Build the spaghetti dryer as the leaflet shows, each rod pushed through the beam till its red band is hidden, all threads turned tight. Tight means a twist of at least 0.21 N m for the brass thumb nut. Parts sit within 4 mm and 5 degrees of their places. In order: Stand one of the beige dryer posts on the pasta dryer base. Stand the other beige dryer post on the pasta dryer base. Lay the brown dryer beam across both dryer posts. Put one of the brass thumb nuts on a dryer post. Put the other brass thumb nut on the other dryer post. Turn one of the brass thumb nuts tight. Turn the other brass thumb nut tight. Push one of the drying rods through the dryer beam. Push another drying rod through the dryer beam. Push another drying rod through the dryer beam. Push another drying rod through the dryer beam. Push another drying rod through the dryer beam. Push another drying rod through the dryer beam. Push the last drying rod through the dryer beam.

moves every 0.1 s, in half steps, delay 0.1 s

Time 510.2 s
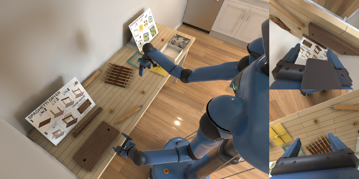C554 R526747473500600500436500423094e592712434 L481776345447559562449536422094e591742319

hold
R497506506502496504500 L499502506496504500500
R492514517505490510500 L496508517490512501500
R489522527507482513500 L490514525484520500500
R485528534510476517500 L489516531480524500500
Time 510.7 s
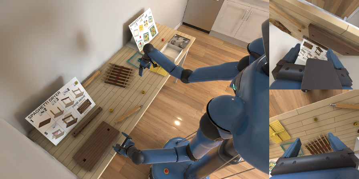C554 R525750477494600503442499419094e594714435 L480777348452563562442530424094e587742318

R485530536514476519500 L490516537476526502500
R486528538516476519500 L490516537476528502500
R488526537516474519500 L490514537476528500500
R490522537518474518500 L492512537476526500500
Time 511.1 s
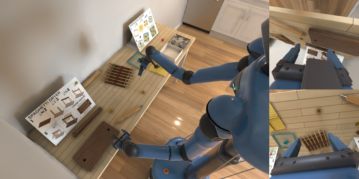C554 R521756485479597511459501409094e599718435 L477781356464573558427516434094e578742318

R492520537518476518500 L492510537476526502500
R494518537520476518500 L492510537476526504460
R495518535522476516500 L496510539476528502460
R497516534521476514500 L496506539476528502460
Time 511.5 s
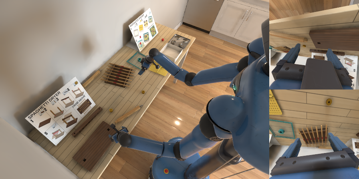C554 R520761494462590521478513403094e604722434 L475784366475584548413502451094e569742320

R499512534521476514500 L496504539476526504500
R501510534523478514500 L498506538476526504462
R507508533525478514500 L500504540474526504500
R511506529525478512500 L502504540474526504500
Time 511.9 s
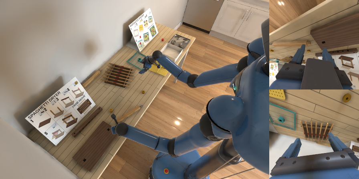C554 R520764501449581528493529405094e610726434 L475785375480591536405491470052e562740325

R515504529523478512500 L504504538474524504500
R518502524521476512500 L507506535474524504500
R526498520519472510500 L511506535476526506500
R531498513515470509500 L513508535476526506500
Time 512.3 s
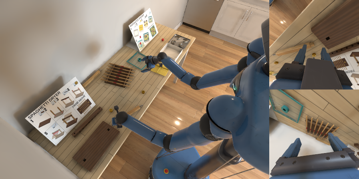C554 R524764506439573529507542410094e617730433 L476787382482596523402484488052e557738331

R533496511513470511500 L515510531475524506500
R533494511511468511500 L515510529475524506500
R532490515513470511500 L519512526475524506500
R530488519515474513500 L518512524475524506500
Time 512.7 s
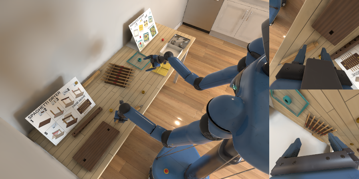C554 R532763509427565521523552418094e624731434 L480789389480598507403479511052e556737337

R528490519513478513500 L518514522475524506500
R522490518511484511500 L518512522475526506500
R513494511509492507500 L516510523475526506500
R506498503 L516508521476526504500
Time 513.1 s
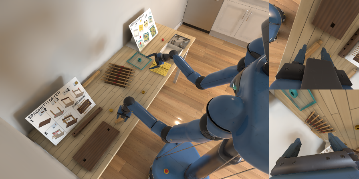C554 R536761513420557517528561426094e627732436 L484792394474596491409479536052e556735342

L516506521476526504500
R500498500 L514504523475526506500
L514504525475524506500
L514500525476524504500
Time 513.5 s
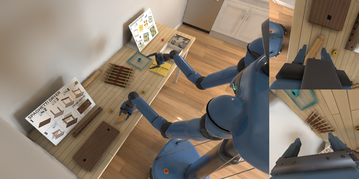C554 R536761513420557517528561426094e627732436 L487793399468593480418484554052e556733349

R500500500 L514500525476526504500
L514500525474526504500
L514502523476526504500
L510506523478524506500
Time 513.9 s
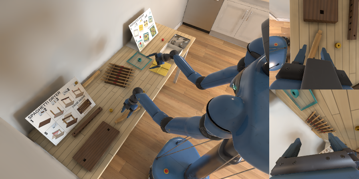C554 R536761513420557517528561426094e627732436 L490794404460587470431493572052e556731355

L508514517480520504500
L503520510486514503500
L500520504494508501500
L500508502498502500500
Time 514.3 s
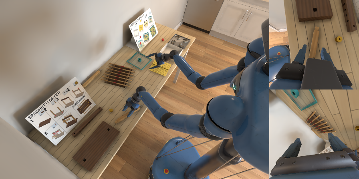C554 R536761513420557517528561426094e627732436 L491798407454582465440500580052e556728360

hold
hold
L500504498
L497520494
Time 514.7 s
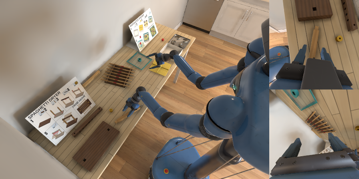C554 R536761513420557517528561426094e627732436 L491798407454582465439500580052e556728361

L495534492502502500500
L493536493
L493530495
L498516498
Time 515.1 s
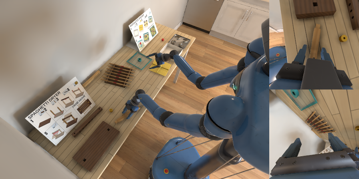C554 R536761513420557517528561426094e627732436 L489806405454582466440500580052e554727362

L500506500
hold
L500498500500500500460
L500498500500500500460
L500500500500500500460
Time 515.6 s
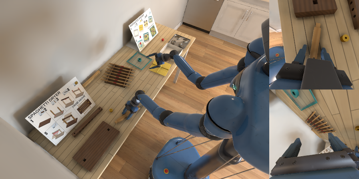C554 R536761513420557517528561426094e627732436 L489806405454582466440500580052e554726362

hold
L502500498500500500460
L502498500500500500467
hold
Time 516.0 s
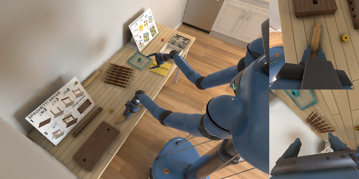C554 R536761513420557517528561426094e627732436 L489806405454582466440500580024e554726362

L500500500
hold
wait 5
R512492479500498500500 L500486500
R526482457 L500474500502498500500
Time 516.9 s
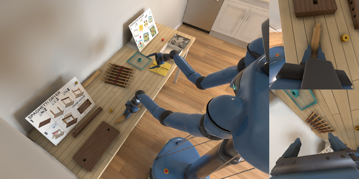C554 R537760512420557517528561426094e628733434 L489806405454582466440500580023e555727362

R537476442 L500476498508496501500
R542470436 L498482496517494504500
R537472444 L497482494525490506500
R526480459 L497476494529488507500
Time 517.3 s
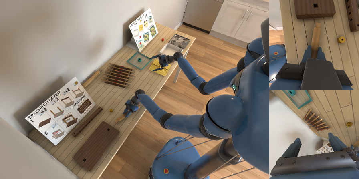C554 R546754498420557517529561427094e635738423 L489801405454585474436489576023e558731355

R514490479 L497472492531488507500
L499468490531488507500
L501462488531488507500
L501458486533488507500
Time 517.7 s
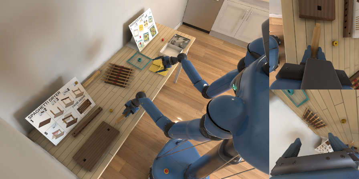C554 R547753496420557516529561426094e637739421 L489793403451586490431468565023e563737343

L502454484533488507500
L504450480531488505500
L504446478531488505500
L502444478533486505500
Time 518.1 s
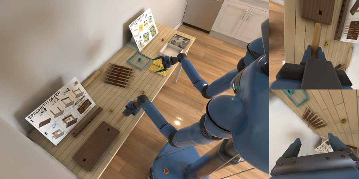C554 R547753496420557516529561426094e637739421 L489784399448585505428453550023e570741332

L502444478533486505500
R500500500 L502442478533488505500
L500442476533488505500
L499440474533486505500
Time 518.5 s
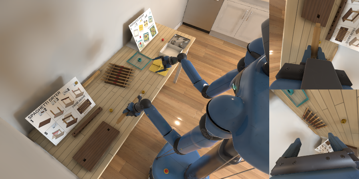C554 R547753496420557516529561426094e637739421 L490770394443579522425439527023e576742323

L499440474533486505500
L498440474532488503500
L497438472532488503500
L497436472531488505500
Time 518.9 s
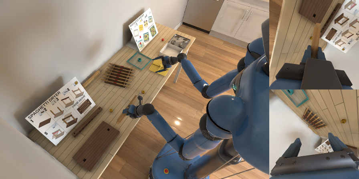C554 R547753496420557516529561426094e637739421 L489756387439570535425434503023e582742317

L499438472531490505500
L499440472530490503500
L500448476524490504500
L500462482518492504500
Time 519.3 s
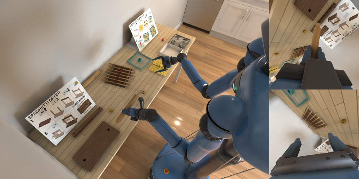C554 R547753496420557516529561426094e637739421 L489744382434561544427433484023e587742313

L501480492
hold
hold
L500500500
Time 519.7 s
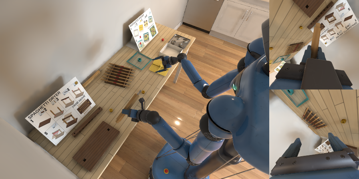C554 R547753496420557516529561426094e637739421 L489741381432557546429433478023e588742313

hold
B502500502
B506500505
B511500509
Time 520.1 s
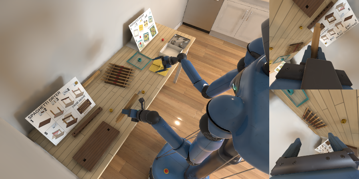C554 R546753496420557516529561427094e635739422 L489740380432557545429433478023e588742313

B515501512
B519501515
B522501518
B526501522
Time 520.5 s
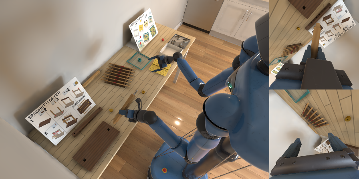C554 R532753497419557512533561428094e626739427 L481741379430557542430433475023e583742316

B529501525
L500500500502500500500 B531501526
L498500500 B533502528
B536502530
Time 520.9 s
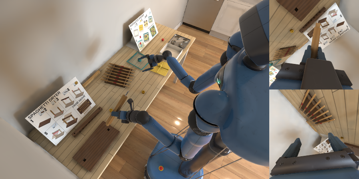C554 R510753496418557505538561431094e608739434 L468741374427557537432433469023e575742320

B537502531
B538502532
B539502533
B539502532
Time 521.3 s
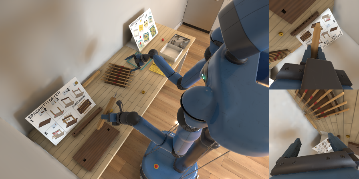C554 R485753494418557498544561435094e586739442 L454741369424557530435433463023e564742325

B538502532
B536502531
B535502530
B533502528
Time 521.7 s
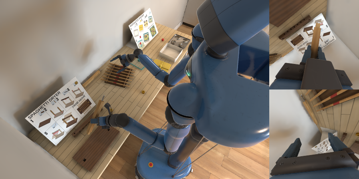C554 R458753489419558490551561439094e563739447 L438741361421557523439433457023e553742328

B531502526
B529501524
B526501521
B522501518
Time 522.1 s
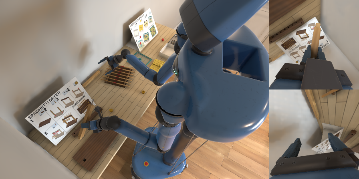C554 R436753483420558484555561443094e546739449 L427741354420557517443433452023e544742330

B518501515
B514500512
B509500508
B505500505
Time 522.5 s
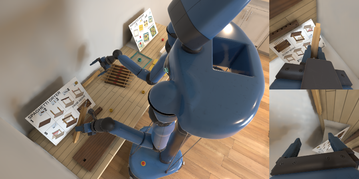C554 R424753479421558481558561446094e537739449 L421741350419557513445433450023e540742331

hold
hold
hold
hold
